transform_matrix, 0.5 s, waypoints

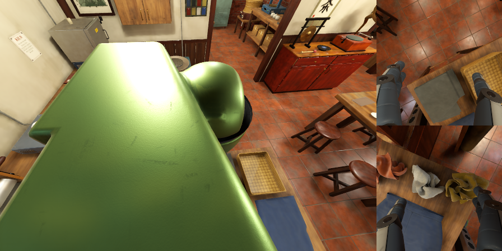R 381 -529 1082, 17 -20 -97, -86 -50 -4, 126, tips 0 -75 146, 12 74 147, -12 74 147. L 360 550 1081, 14 21 -97, 86 -50 2, 126, tips 0 75 145, 12 -74 147, -12 -74 147. Base. Head 86 54. Camera 37 73 1826, 4 58 -81, 100 -7 0
right matrix: 0.478 -0.863 0.166 0.381 -0.839 -0.504 -0.203 -0.529 0.258 -0.042 -0.965 1.082; gripper: 0.126; thumb: 0.000 -0.075 0.146; index: 0.012 0.074 0.147; middle: -0.012 0.074 0.147
left matrix: 0.485 0.863 0.142 0.360 0.837 -0.505 0.211 0.550 0.254 0.016 -0.967 1.081; gripper: 0.126; thumb: 0.000 0.075 0.145; index: 0.012 -0.074 0.147; middle: -0.012 -0.074 0.147
base: 0.000 0.000 0.000
head: 1.499 0.949

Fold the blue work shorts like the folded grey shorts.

right matrix: 0.478 -0.862 0.167 0.381 -0.839 -0.504 -0.202 -0.529 0.258 -0.044 -0.965 1.082
left matrix: 0.485 0.863 0.141 0.360 0.837 -0.505 0.212 0.549 0.254 0.015 -0.967 1.081
base: 0.000 0.000 0.049
